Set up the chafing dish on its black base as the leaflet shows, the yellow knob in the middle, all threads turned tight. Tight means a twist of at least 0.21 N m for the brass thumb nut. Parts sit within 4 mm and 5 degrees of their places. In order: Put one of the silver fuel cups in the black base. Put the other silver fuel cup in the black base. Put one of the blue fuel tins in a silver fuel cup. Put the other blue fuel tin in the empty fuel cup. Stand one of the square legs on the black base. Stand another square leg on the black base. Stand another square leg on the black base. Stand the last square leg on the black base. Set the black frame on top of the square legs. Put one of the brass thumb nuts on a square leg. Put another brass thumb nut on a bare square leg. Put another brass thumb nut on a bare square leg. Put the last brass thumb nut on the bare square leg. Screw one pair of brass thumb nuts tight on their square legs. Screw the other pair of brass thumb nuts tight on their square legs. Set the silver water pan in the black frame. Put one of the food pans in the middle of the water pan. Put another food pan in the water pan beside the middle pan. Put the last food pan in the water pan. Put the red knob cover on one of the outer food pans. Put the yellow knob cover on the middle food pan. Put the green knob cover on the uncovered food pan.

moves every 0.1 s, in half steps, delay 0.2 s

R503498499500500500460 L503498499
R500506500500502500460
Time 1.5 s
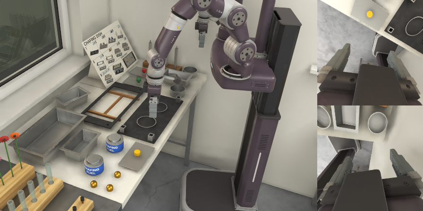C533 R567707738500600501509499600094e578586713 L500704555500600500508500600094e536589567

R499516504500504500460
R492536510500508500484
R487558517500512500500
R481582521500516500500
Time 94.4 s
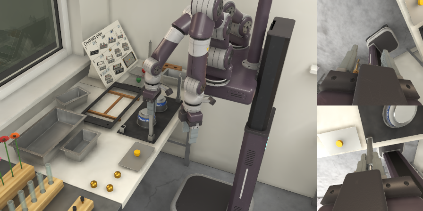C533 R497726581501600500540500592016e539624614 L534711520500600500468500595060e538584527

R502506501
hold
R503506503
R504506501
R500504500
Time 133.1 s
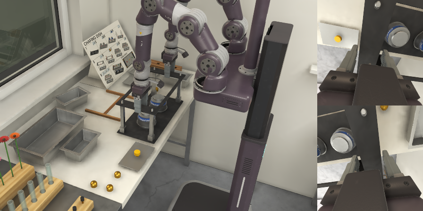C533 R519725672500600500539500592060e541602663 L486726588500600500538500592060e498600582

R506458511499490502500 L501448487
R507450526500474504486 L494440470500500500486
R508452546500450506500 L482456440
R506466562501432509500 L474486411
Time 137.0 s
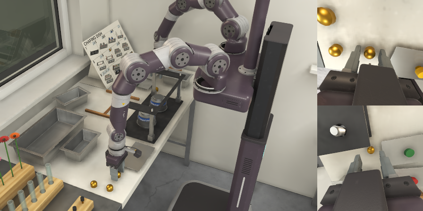C533 R502744699492598481408500540046e538630686 L464767522500600500539500592046e482642528

L502498501500500500475
hold
hold
hold
L502492501
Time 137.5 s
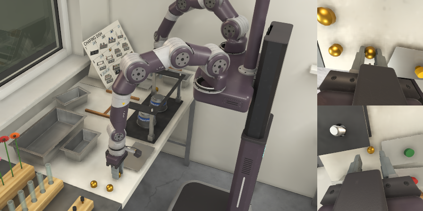C533 R502744699492598481408500540046e538630686 L464767522500600500539500592027e482642528

L502480501499500502493
L505460504499500502504
L508436512
L518416531
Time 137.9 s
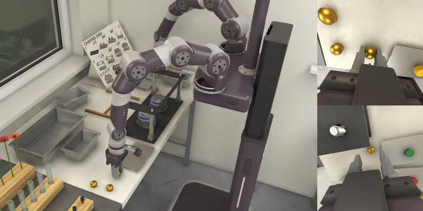C533 R502744699492598481408500540046e538630686 L464763522499600500539500592027e482638529

L529402552
L541398571
L547404584
L552412593
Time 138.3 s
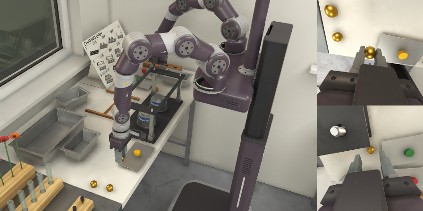C533 R502744699492598481408500540046e538630686 L470745532499600500539501592027e485619536

L555420598
L558424601
L557428603e555432587
L558432606
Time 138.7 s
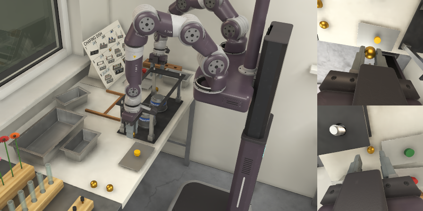C533 R502744699492598481408500540046e538630686 L481728551499600500539501592027e492601552

L558436606
L553444597
L547454584
L538466564501500498500
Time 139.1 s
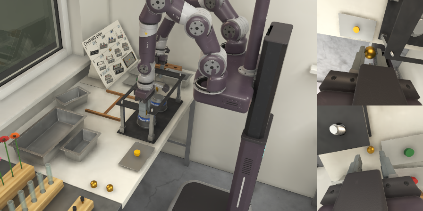C533 R502744699492598481408500540046e538630685 L492715572499600500539501592027e505589568

L527478542
L515490523
L507496509
hold
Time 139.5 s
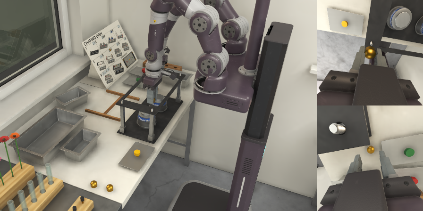C533 R502744699492598481408500540046e538631685 L498710582500600500539500592027e513584575

hold
L501498498
hold
hold
L499500497
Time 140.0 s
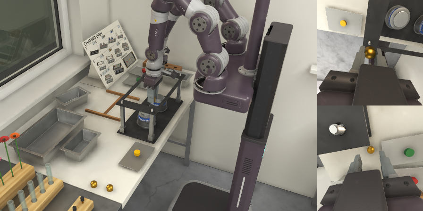C533 R502744699492598481408500540046e538631685 L498710582500600500539500592027e513584575

hold
L501498498
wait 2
L503508499
L503520499
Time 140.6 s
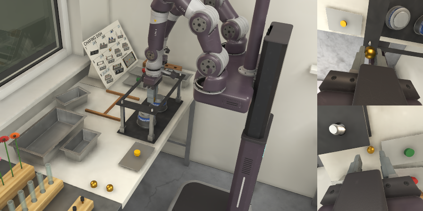C533 R502744699492598481408500540046e538631685 L498710582500600500539500592027e513584575

L503536497
L503544497
L503538497
L503526497
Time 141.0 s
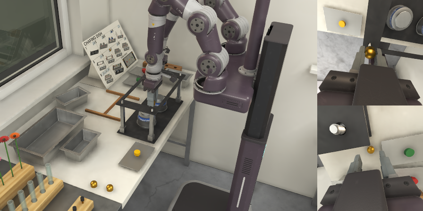C533 R502744699492598481408500540046e538631685 L498716582500600500539500592027e509588577

L503516497
L503512499
L500506500
hold
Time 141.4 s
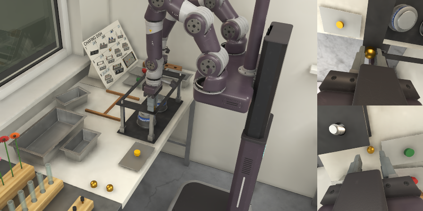C533 R502744699492598481408500540046e538630685 L499722581500600500539500592027e504594579

L501498498
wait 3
L503500499500500500519
hold
hold
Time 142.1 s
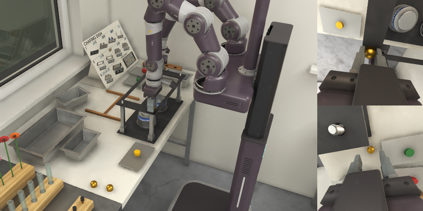C533 R502744699492598481408500540046e538631685 L498722581500600500539500592027e504595579

L501498498
R503502499 L501490498
R503510499 L501478498
R503524499 L501460496
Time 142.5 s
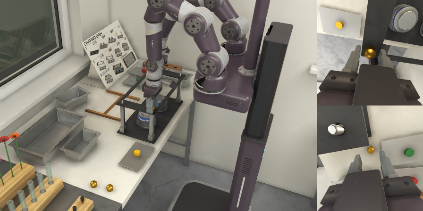C533 R502744699492598481408500540046e538631685 L498722581500600500539500592046e504594579

R503540499 L497442492500496500500
R505552498 L485442477499486502500
R503554499502498501500 L467460453501472503500
R501554498 L448490429502458505500
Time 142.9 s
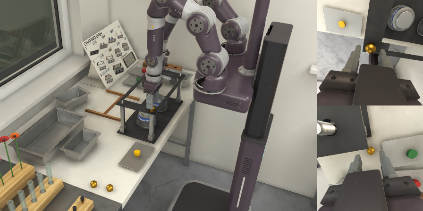C533 R502749699492598480408500540046e537635686 L498714581500600500538500592046e509588576

R499552497 L434518409502446507500
R501546498 L427540399500442506500
R501532498 L426550397499440508500
R502516501 L428556398497440507500
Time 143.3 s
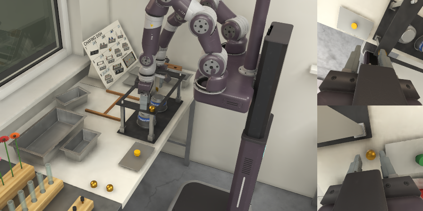C533 R503761699492598481408500539046e536646687 L488711569496600501512500599046e507586565

R502504501 L431558399496442509500
L430560398495444509500
L431564401495444509500
L430566403495444509500
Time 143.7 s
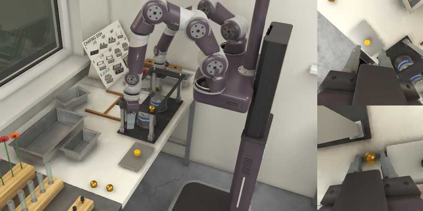C533 R502766699492598481408500539046e536650687 L473723549492600498471500596046e497598551

L432568403495444509500
L434568404493444506500
L436570405493444506500
L439568413493448506500
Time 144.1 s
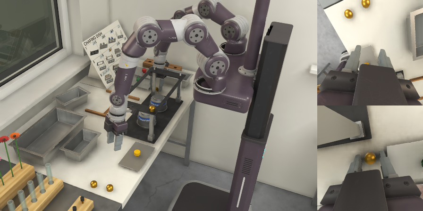C533 R502766699492598481408500539046e536650687 L456739527490599490433500574046e490621539

L448562422493456506500
L461548440493466506500
L475532458494476504500
L487516478497486503500
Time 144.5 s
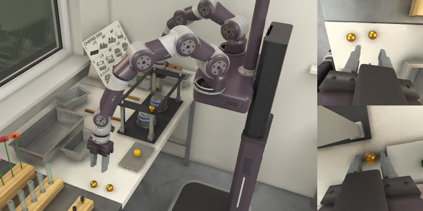C533 R502766699492598481408500539046e536650687 L445752512492598484413500550046e486636533

L497506492
hold
hold
hold
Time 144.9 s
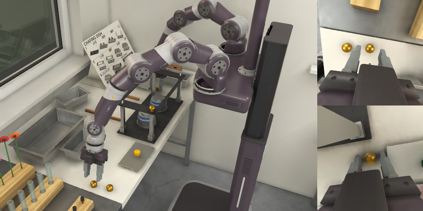C533 R502766699492598481408500539046e536650687 L441756507492598481408500539046e485643531

hold
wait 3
R502500501500500500475
hold
R503498499
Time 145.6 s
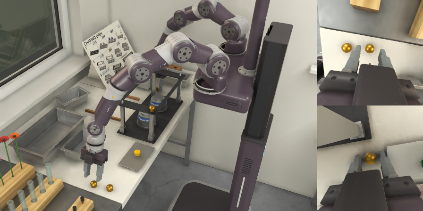C533 R502766699492598481408500539046e536650687 L441756507492598481408500539046e485643531

hold
R502492501
R502482501499500502492
R502460501
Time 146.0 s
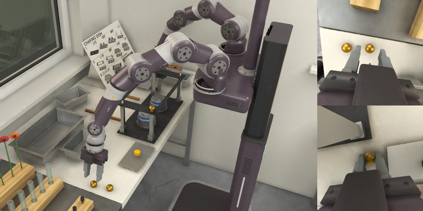C533 R503766699492598481408500539027e536650687 L441756507492598481408500539046e485643531

R502436501500500500500
R502410501
R502388501
R503372499498502499500
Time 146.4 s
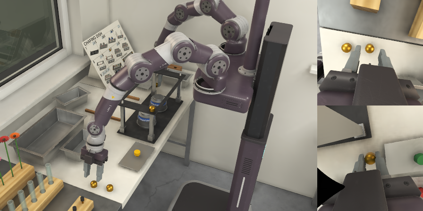C533 R502754699491598482408499539027e537639686 L441756507492598481408500539046e485643531

R501366498498508499500
R499374491499524497500
R496390481499546497500
R494414476498564499500
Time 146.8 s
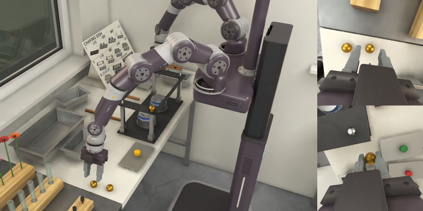C533 R502728698490598482411499546027e542616682 L441756507492598481408500539046e485643531

R494436472498576499500
R494454472498580499500
R494466472500580500500
R494474472500580500500
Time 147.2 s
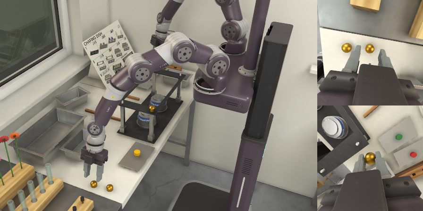C533 R501713693482598489446500584027e546603674 L441756507492598481408500539046e485643531

R495480473500580500500
R495486473498580499500
R495490474498580499500
R498494478500570500500
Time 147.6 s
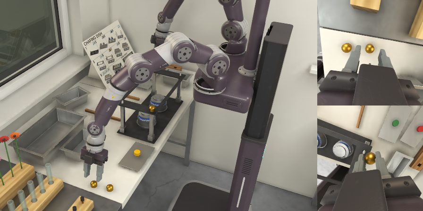C533 R499710687479598499493499600027e547598669 L441756507492598481408500539046e485643531

R500496483500552500500
R502498490500530500500
R503498497500514500500
hold
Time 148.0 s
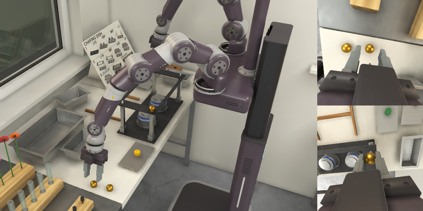C533 R498709683481598508537500593027e545594663 L441757507492598481408500539046e485643531

hold
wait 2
R504506501
R504514501
R506526502
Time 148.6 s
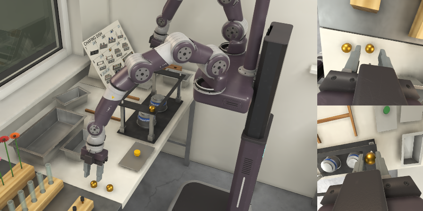C533 R498709683481598508539500592027e544594663 L441756507492598481408500539046e485643531

R507536503
R506538502
R504532500
R504522500
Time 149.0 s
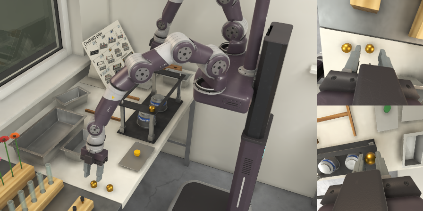C533 R498714683481598508539500592027e542598664 L441756507492598481408500539046e485643531

R504514501
R504510501
R504510501
hold
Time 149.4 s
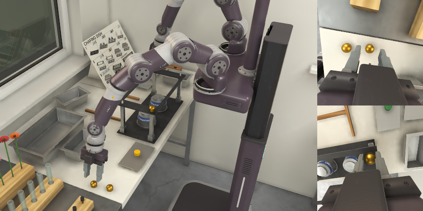C533 R499720683481598508539500592027e539602665 L441756507492598481408500539046e485643531

R502500501
hold
hold
R502498501499500502519
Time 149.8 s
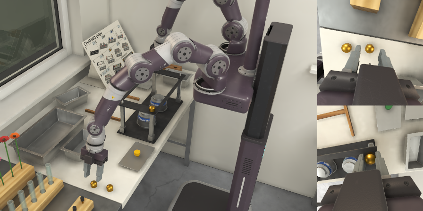C533 R499721683481598508539500592027e539603665 L441756507492598481408500539046e485643531

hold
R504498501
hold
R504490501 L503502503
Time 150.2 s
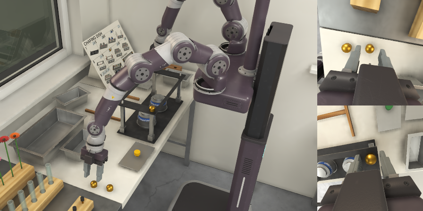C533 R499721683481598508539500592046e539603666 L441756507492598481408500539046e485643531

R502478501 L502510505
R504456500499500497500 L502524505498500499500
R511434498498500495500 L502540505
R527436491495502490500 L503542503
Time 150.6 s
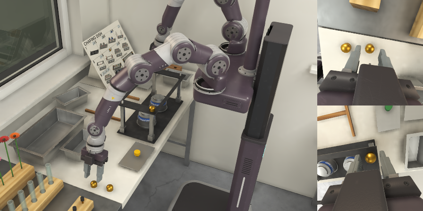C533 R499717683481598508539500592046e541600665 L441759507492598481408500539046e485646532

R553464479491502477500 L503534503
R561490476489500472500 L502518501
R552506481491500477500 L501506503
R535510488494500487500
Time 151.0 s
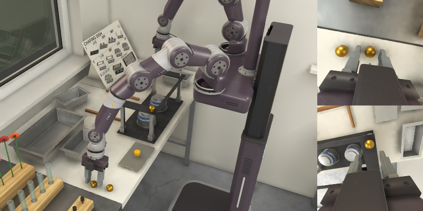C533 R507708679493600503539500592046e546593662 L442767508493598481408501539046e484654532

R517506494496500494500
hold
hold
R504500501 L503498499500498500474
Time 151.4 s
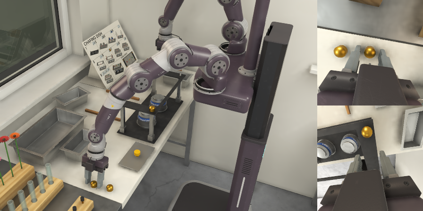C533 R511710677499600500540501592046e545593663 L441767508492598481408501539046e484654532

hold
hold
hold
L502496501
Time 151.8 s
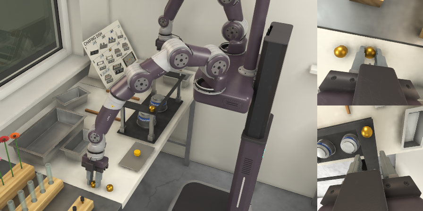C533 R511710677499600500539501592046e545593663 L441767508493598480408501538027e484654532

L502486501
L503474503499502502500
L505452510499506502500
L509434523500510500500
L511418543501520498500
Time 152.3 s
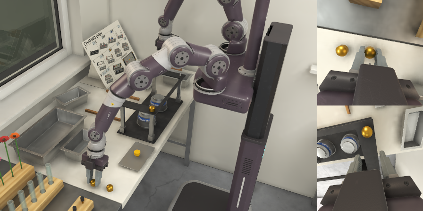C533 R511710677500600500539501592046e545593663 L442762508491598480408500540027e485649532

L516412566501532498500
L519412584501542498500
L523418597501550498500
L527428604501552498500
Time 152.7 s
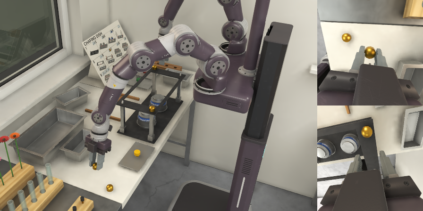C533 R511710677500600500539500592046e545593663 L444747518488598482416500555027e486635537

L527434609501554498500
L527438613501556498500
L529440616501558498500
L531446617501558498500
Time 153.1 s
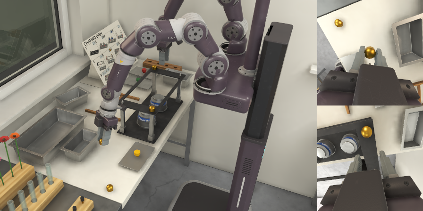C533 R511710677500600500539501592046e545593663 L449731542482598488446501584027e493614551

L531448617502560501500
L530450618503560499500
L532452619501560498500
L532456619501558498500
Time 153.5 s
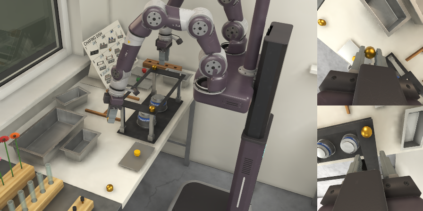C533 R511710677500600500539501592046e545593663 L455720565478598496486501599027e499602563

L529460614503558499500
Re502500501 L526466600503550499500e507466548
L523474581500540500500
L517482556500528500500
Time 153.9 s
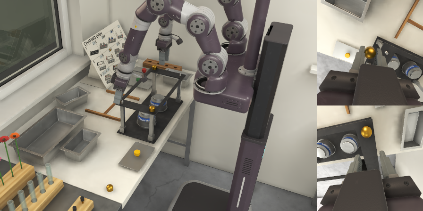C533 R511710678500600500539501592046e545594663 L461712588479598504524501597027e503593574

L512488535503518499500
L508492518503510499500
hold
hold
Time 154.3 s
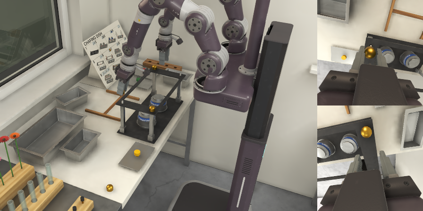C533 R511710678499600500539501592046e545594663 L463709596480598508538500593027e505591578

hold
L501506498
L503514499
L503528499
L503536499
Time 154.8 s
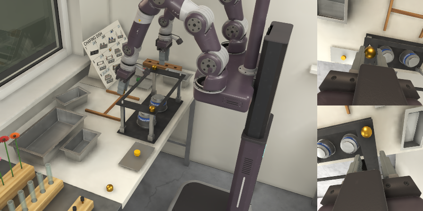C533 R511710677499600500539501592046e545594663 L463710596480598508539500592027e505592578

L503538499
L502532501
L503522499
L503514499
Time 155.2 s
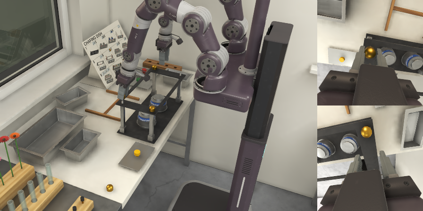C533 R511710678499600500539501592046e545594663 L463717596481598508539500592027e501597580

L503510499
L503510499
hold
hold
